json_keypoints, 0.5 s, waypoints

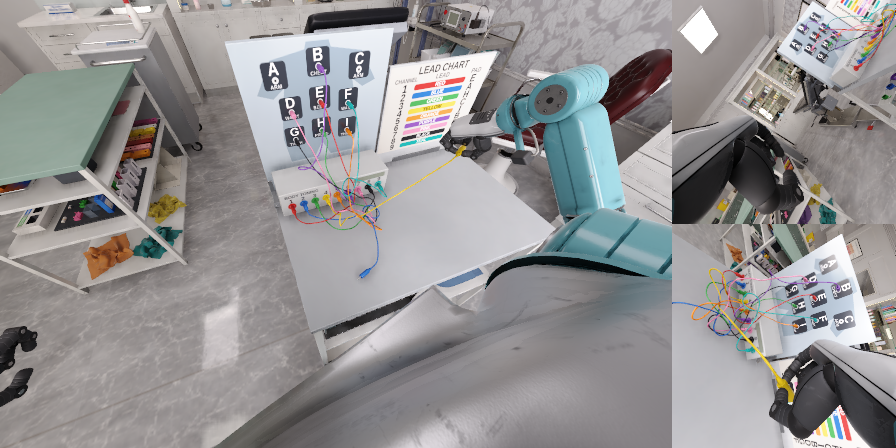R 349 -554 269, 12 -39 -91, 95 31 0, 1, tips 18 35 105, 19 58 107, 7 45 62. L 430 339 181, 55 -6 -83, -71 50 -50, 13, tips 18 -27 107, 17 -67 108, 7 -43 74. Base. Head -33 52. Camera 118 -39 597, 51 -34 -79, -55 -84 0
{"right": {"points": [334.6, -507.9, 378.3, 339.6, -557.4, 268.6, 359.4, -551.0, 268.6], "thumb": [17.5, 35.5, 105.2], "index": [19.0, 57.7, 107.5], "middle": [6.6, 44.8, 62.0]}, "left": {"points": [363.9, 347.0, 281.2, 418.1, 347.6, 172.9, 441.1, 331.3, 189.2], "thumb": [17.9, -27.4, 106.7], "index": [17.2, -66.8, 107.8], "middle": [6.7, -43.2, 73.6]}, "base": [0.0, 0.0, 0.000], "head": [-0.581, 0.908]}

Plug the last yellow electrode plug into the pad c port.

{"right": {"points": [333.1, -510.5, 377.4, 338.6, -559.5, 267.6, 357.6, -553.4, 267.6], "thumb": [20.0, 50.5, 98.2], "index": [21.6, 41.8, 97.0], "middle": [6.6, 44.9, 62.3]}, "left": {"points": [362.9, 345.2, 282.0, 417.3, 346.0, 173.9, 440.2, 329.7, 190.1], "thumb": [17.8, -27.5, 106.7], "index": [17.0, -66.6, 107.8], "middle": [6.7, -43.2, 73.7]}, "base": [-38.2, -81.9, 0.220], "head": [-0.579, 0.908]}
